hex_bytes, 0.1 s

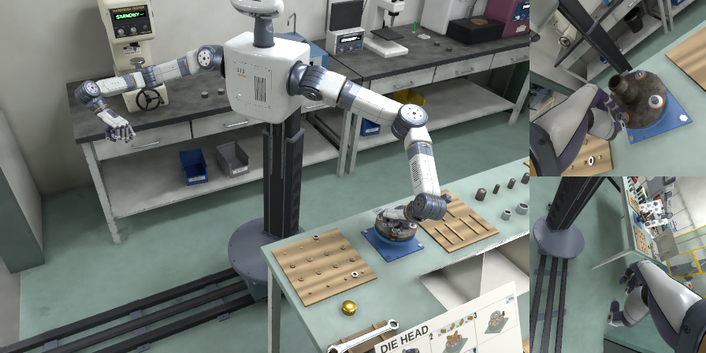R -569 889 1362, -5 97 -25, 98 0 -18, 22, tips 16 21 107, 17 72 108, 7 44 74, -10 40 66, -22 39 60. L 431 1002 992, 0 100 0, 49 0 -87, 4, tips 17 -34 123, 15 -61 125, 7 -45 63, -10 -42 56, -22 -42 51. Base. Camera 1906, 0 61 79, 100 1 0

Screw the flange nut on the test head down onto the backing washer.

800800800800800800C53800800800800800800800800800800800800800800800800800800800800800FFF7F88F38867C67008A0800800800800800800800800800800800800
